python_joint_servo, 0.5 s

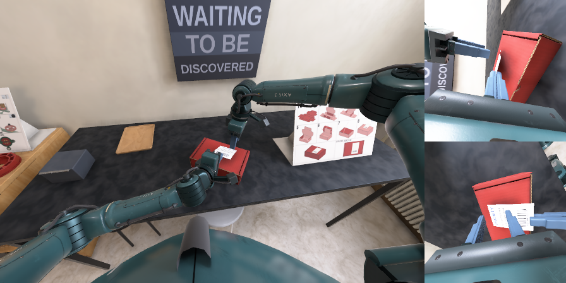R joints 102 29 -111 85 -78 73 -8, 526 -134 133, 3 4 -100, -87 49 -1, 44. L joints 40 20 -74 116 -12 -64 -28, 466 -65 119, 82 -45 -36, -32 16 -93, 0. Torso joints 324. Base. Camera 113 -6 518, 74 -6 -67, -9 -100 0
right.servo_j([1.777, 0.503, -1.938, 1.478, -1.360, 1.279, -0.146])
right.gripper.move(0.044)
left.servo_j([0.698, 0.356, -1.295, 2.024, -0.217, -1.111, -0.485])
left.gripper.move(0.000)
torso.move(0.324)
base.move(0.000, 0.000, 0.000)

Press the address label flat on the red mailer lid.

right.servo_j([1.709, 0.363, -1.985, 1.352, -1.359, 1.248, -0.134])
left.servo_j([0.705, 0.340, -1.307, 1.967, -0.110, -1.134, -0.519])
